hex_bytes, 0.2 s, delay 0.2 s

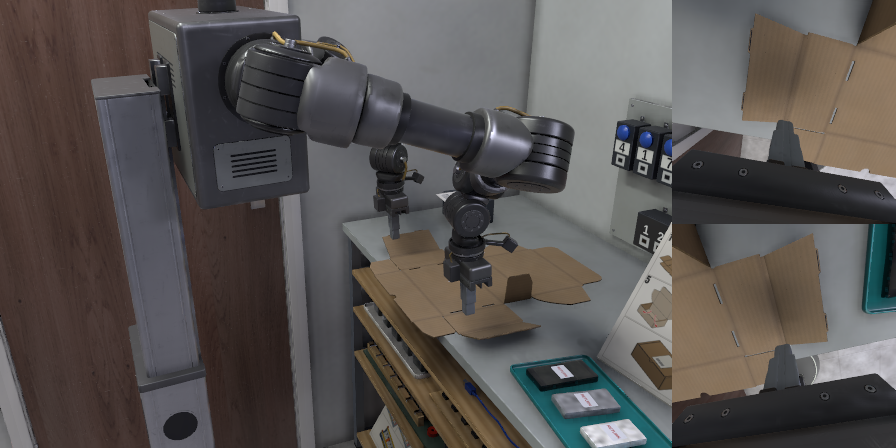R 245 642 1075, 7 100 3, 29 0 -96, 0. L 130 642 1456, 8 100 2, 29 0 -96, 0. Base. Camera 707, -1 39 92, 100 4 0

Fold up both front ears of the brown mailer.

7BB80B8698067EB800FFF7BA7F28658017D57FDFFD800800800
